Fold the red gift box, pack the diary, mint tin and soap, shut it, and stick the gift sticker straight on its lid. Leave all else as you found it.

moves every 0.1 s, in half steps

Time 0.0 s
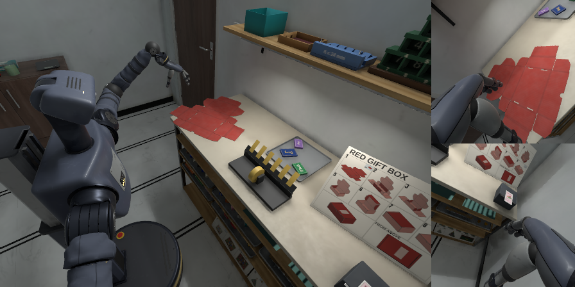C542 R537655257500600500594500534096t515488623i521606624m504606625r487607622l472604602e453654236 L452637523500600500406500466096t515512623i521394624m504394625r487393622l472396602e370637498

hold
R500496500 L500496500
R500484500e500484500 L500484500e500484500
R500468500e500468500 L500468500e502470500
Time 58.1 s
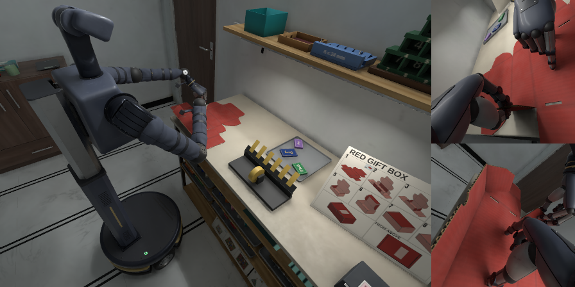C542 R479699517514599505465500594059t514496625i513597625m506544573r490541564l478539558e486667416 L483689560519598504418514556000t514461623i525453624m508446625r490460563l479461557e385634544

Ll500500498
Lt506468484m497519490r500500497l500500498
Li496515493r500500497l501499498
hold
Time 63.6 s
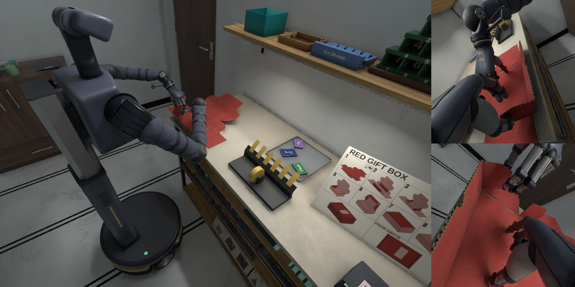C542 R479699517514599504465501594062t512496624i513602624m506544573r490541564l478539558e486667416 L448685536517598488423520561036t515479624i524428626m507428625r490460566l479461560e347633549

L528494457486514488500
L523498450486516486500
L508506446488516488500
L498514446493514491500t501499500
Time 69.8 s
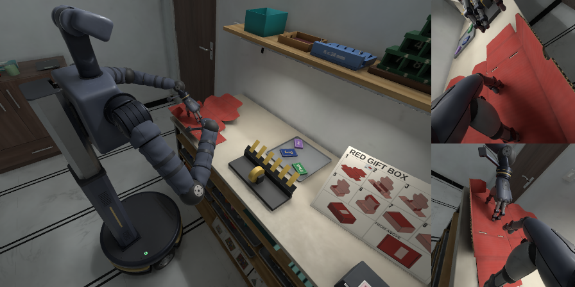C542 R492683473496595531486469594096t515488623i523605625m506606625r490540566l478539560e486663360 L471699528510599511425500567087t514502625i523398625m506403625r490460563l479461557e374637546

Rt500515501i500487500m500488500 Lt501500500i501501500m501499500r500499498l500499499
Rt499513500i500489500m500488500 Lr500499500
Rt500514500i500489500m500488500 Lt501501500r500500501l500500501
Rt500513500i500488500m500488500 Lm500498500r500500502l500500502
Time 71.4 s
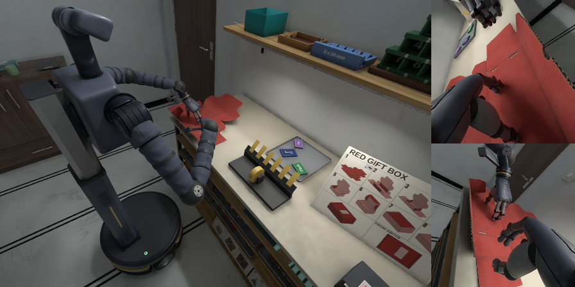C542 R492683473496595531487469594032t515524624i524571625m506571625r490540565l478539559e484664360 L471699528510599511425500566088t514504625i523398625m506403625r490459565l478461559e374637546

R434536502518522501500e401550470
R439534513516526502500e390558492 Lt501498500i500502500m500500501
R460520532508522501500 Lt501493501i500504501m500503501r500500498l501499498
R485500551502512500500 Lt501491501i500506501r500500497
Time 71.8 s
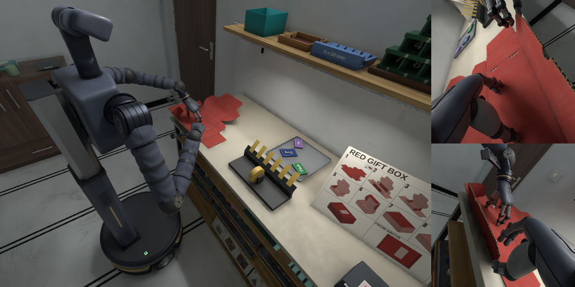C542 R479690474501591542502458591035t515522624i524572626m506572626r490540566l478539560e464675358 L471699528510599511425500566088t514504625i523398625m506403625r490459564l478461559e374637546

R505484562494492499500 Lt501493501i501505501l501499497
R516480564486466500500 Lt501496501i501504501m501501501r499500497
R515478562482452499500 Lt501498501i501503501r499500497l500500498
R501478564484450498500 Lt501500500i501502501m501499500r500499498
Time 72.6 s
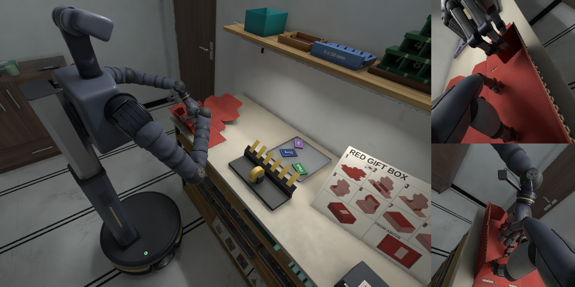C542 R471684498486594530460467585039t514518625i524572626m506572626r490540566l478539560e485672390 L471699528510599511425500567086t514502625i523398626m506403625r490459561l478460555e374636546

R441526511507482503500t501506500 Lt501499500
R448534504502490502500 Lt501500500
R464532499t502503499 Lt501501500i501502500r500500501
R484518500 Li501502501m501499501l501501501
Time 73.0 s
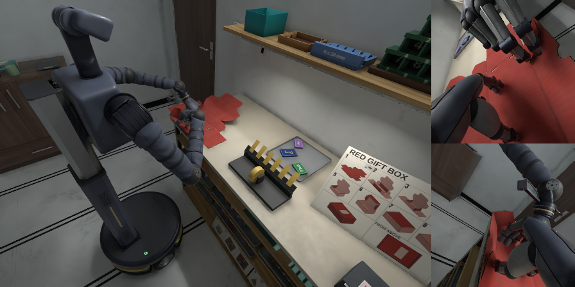C542 R460689499483593531453464581033t513524625i524572626m506572626r490540566l478539560e480675391 L471699528510599511425500567087t514502625i523398625m506403625r490459561l478460555e374636546

R512496502 Li501501501r500500502
R539470504500504502500t503500500 Lt501502500l500500502
R560452493498512500500t502498501 Lr500500502
R567444476493520497500 Ll500500501
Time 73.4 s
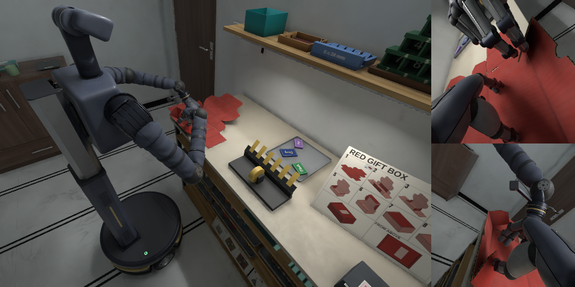C542 R465683499484593531456465583033t516524624i524572626m506572626r490540566l478539560e484673391 L472699528510599511425500566087t514503625i523399626m506403625r490459563l478460557e374636546

R585450473493524497500t500498501 Lt501499500i500502500
R608462490500522500500t499498500 Lt501496501m500500501r500500499l501500499
R624480508507518503500 Li500503501m500501501r500500497l501500498
R630492515511516504500 Lt501497501m500500501
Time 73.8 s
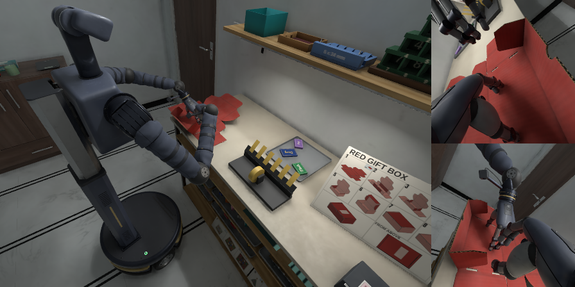C542 R486675496489594533469465588035t516522625i524572626m506572626r490540566l478539560e490668387 L471699528510599511425500566087t514503625i523398625m506403625r490459563l479460557e374637546

R628512519515516506500e505496507 Lt501499500i500502500l500499498
R623538524521516505500e490510514 Lt501497500i500503500
R615560527525516506500e481518523 Lt501492501i500505501m500503501r500499498l500499499
R611570528527516506500e477520536 Lr500499498l500499498
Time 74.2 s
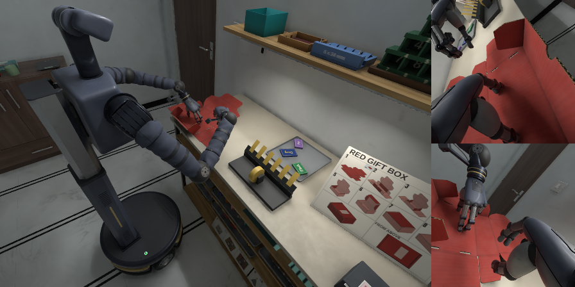C542 R512680500489587548481451585036t515521625i524572626m506572626r490540566l478539560e490668390 L472699527510599511425500567086t514503625i523401626m506404625r490459560l479459555e374637546

R584560522521512503500 Lt501494501i501502500m501501501r500499497
R541534514510508501500 Lt501497501i501500500m501499501
Lt501499500r499500500l500501500
Lt501500500i501499499m500498500r500500502l501501501
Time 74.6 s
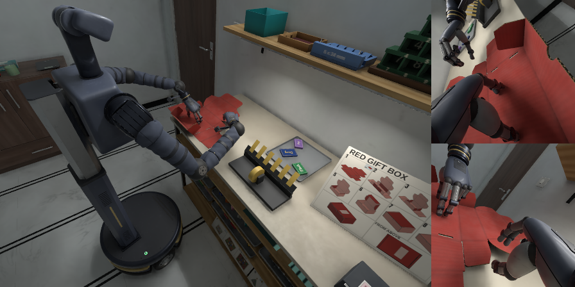C542 R523688503491582557487443581036t515521625i524572626m506572626r490540566l478539560e487670395 L472699527510599511425500567084t514502625i523401626m506405625r490458558l478459553e374636546

Lr500501503l501501502
Lt501501500
R505504503 Lt501502500m501498501r500501502l500501502
R505506505 Li501499500m501497501r500500502
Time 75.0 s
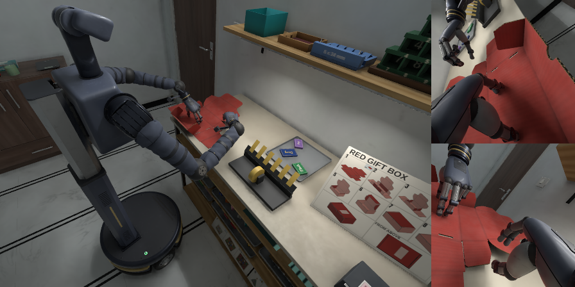C542 R523688503491582557487443581036t515521625i524572626m506572626r490540566l478539560e487671395 L472699527510599512425500566084t514502625i523401626m506404625r490459561l479460555e374636546

R505506505 Lr500500502l500500502
Lt501500500m500498501
Lt501496501i500503501m500501501l501500500
Lt501493501i500504501m500502501r500500497l500500498
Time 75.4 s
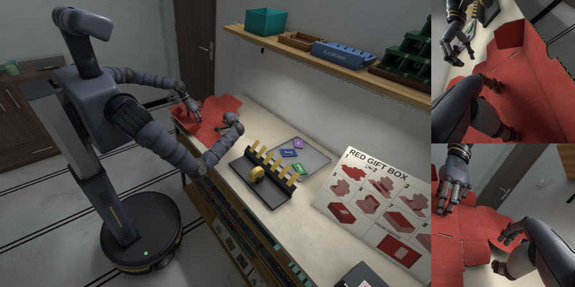C542 R523688504491582557487443581036t515521625i524572626m506572626r490540566l478539560e487670395 L472699528510599511425500566087t514503625i523399626m506403625r490459563l479460557e374637546

hold
R503516508 Lt501492501i500505501m500503501l501499498
R504534514 Lr500500497l501499498
R503540518 Lt501494501i501505501m501502501l501499498
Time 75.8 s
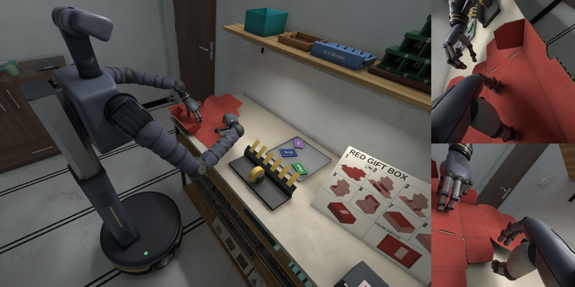C542 R523691505491582557487443581036t515521625i524572626m506572626r490540566l478539560e486671397 L471699527510599511425500567085t514501625i523399626m506403625r490459560l479460554e374636546

R503536518 Lt501497501i501504501r500499498l500500498
R499524518 Lt501499500i501503500m501500500l500499499
R494512517 Lt501500500i501502501r499499500
R492502515 Lt501499500r499500501l500500501
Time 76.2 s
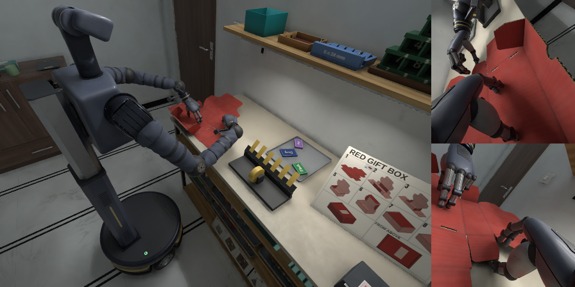C542 R523695508491582557487443581036t515521624i524572626m506572626r490540566l478539560e485672400 L472699528510599511425500566086t514501625i523398625m506403625r490458558l479459552e374636546

R490498514 Lt501500500m500499501r500500502l500501502
R489486510498498500500 Lr500500502
R485476508494498501500 Lt501498500i500503500m500501500
R479468509488498498500
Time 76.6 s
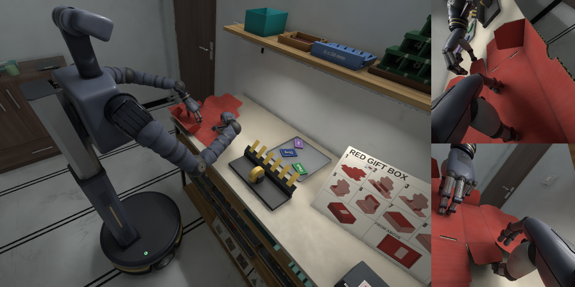C542 R519691510491584554486445582037t514520625i524572626m506572626r490540566l478539560e486671400 L472699528510599511425500567086t514502625i523398626m506403625r490458560l478460554e374636546

R472468514479496497500t501502500
R471470521473496496500 Lt501500501i501502501m500499501
R469476525471498496500 Lt501501500
R467482533471498496500 Lr500500501l501500501
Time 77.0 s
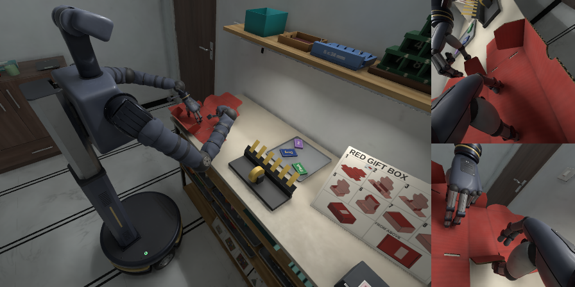C542 R512685513493593537483462591036t514521625i524572626m506572626r490540566l478539560e491667402 L472699527510599511425500567086t514502626i523399626m506404625r490458560l478460554e374636546

R465488539471498494500 Lt501499500r500501502
R471496547475498494500 Lt501496501i501503501m500501501r500501500
R477506552481498497500 Lt501497500r500500498l500500499
R480516556488498500500t502502500 Lr500499498
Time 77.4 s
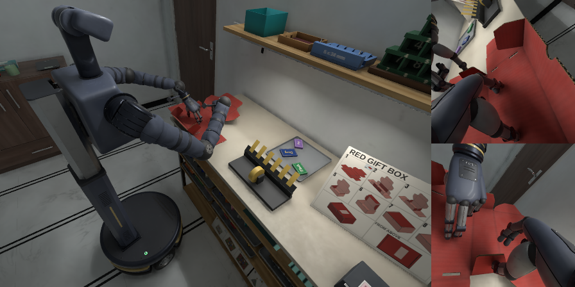C542 R506685522496598521480478596037t515521625i524572626m506572626r490540566l478539560e493661414 L472699527510599511425500567086t514502625i523399626m506404625r490459560l479460555e374636546

R484524553 Lt501495501i501504501l500500498
R487532546t501503499 Lt501497501i501503501r500499499
R489538538 Lt501498500i501502500m500500501
R492540527
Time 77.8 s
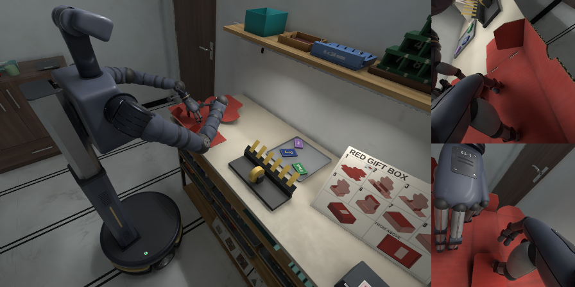C542 R502691531495598520480479596035t516522624i524572626m506572626r490540566l478539560e490660424 L472699527510599512425500567085t514502625i523400626m506404625r490458559l478460553e374636546

R495538519 Lt501497500i501502500l500500501
R498528512 Lt501498501m500499501
R501514506t499500500 Lt501499501i501500500r500501501
R506492497500498500500 Lt501500501m500498501r500501502l501500501
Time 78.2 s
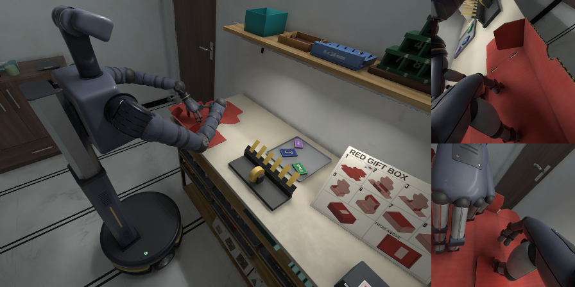C542 R502695532495598520480479596034t515523624i524572626m506572626r490540566l478539560e488661426 L472699527510599511425500567085t514503625i523401626m506404625r490458559l478460554e374637546

R510472486t500499501 Lt501500500r500501502l501500502
R518458473 Lt501498500m500499501r500500502
R521460463 Lt501493501i501503501m500501501r500499500l500500499
R516462459 Lt501491501i501504501m500503501r500499498
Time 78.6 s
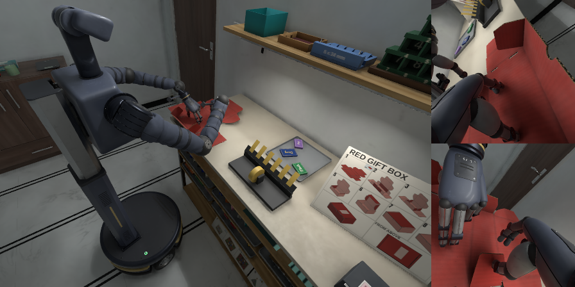C542 R504686525496598520479479596035t515522625i524572626m506572626r490540566l478539560e491660421 L472699527510599511425500567085t514502625i523400626m506404625r490458561l479460555e374637546

R512460458500502500500 Lt501493501m500502501l500500498
R495458454495496497500 Li501504501m500502501r500499497l500499498
R477456453489486492500 Lt501496501i501504501m500501501l500499498
R463454453484478488500 Lt501497500i501503500r500499498
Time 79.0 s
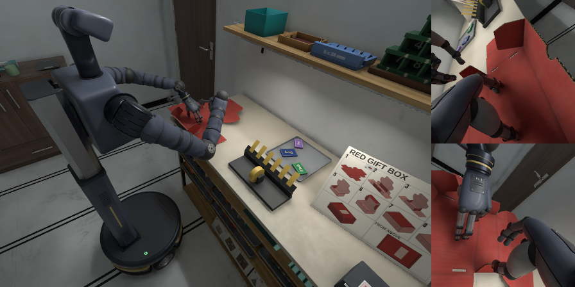C542 R503678516499598517475483595035t515522625i524572626m506572626r490540566l478539560e495659413 L472699527510599511425500567085t514501625i523399626m506404625r490457558l478459553e374636546

R458456452484476486500 Lt501498500r500500499
R471470466486482490500 Lt501499500i501502500m501500500r500501501l501500501
R490488487 Lt501500500m500499500
Lt501501500i501502501r500501502l501501502
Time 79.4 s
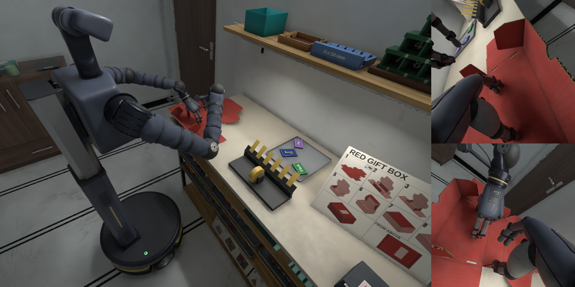C542 R496671508505599509463493592035t515522625i524572626m506572626r490540566l478539560e499656411 L472699527510599511425500566086t514501625i523398625m506404625r490458558l479459553e374637546

Lt501502500r500501503l500501502
R503504504t500499500i500501500m500501500 Lt501499500m500502501r500501503l500501503
Rt500491500i500509500m500509500 L496512503t502489501i500507502m500507501
Rt500482500i500517500m500517500 L497486505503500506500t502475500i500514503m500514500r499500500l501500500
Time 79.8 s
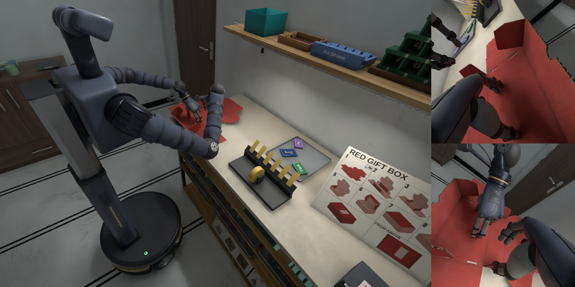C542 R496671508504600509463493592045t515517625i524577626m506577626r490540566l478539560e499656411 L471698527509599511425499567079t514496626i523399626m506405625r490459562l479460556e374636546

Rt500476500i500523500m500524500 L497450521498496502500t503462496i500521503m500521498r499499498l500499498
Rt500481500m500519500 L496412543491492497500t502469495i500519501m500517498r500500497
R479504507499498496500t500489499i500511499m500511499 L499402561487490494500t502471489i499523495m500522495r500499497l500500498
R456516519497498492500 L507416578487488492500t498515502i501495498m501499502r500500499l501500500e494470511
